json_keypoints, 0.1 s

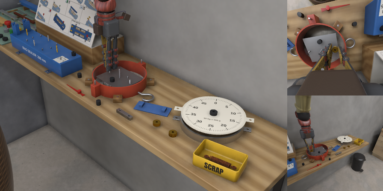R 688 -32 66, -1 -1 -100, 30 95 -1, 22. Camera -236 -845 723, 68 48 -55, 58 -82 0
{"arm": {"points": [689.0, -31.4, 185.7, 682.1, -52.2, 65.9, 694.8, -11.7, 65.6]}}

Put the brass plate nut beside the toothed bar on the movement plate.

{"arm": {"points": [688.9, -31.8, 178.9, 682.5, -50.7, 59.0, 693.9, -14.2, 58.7]}}
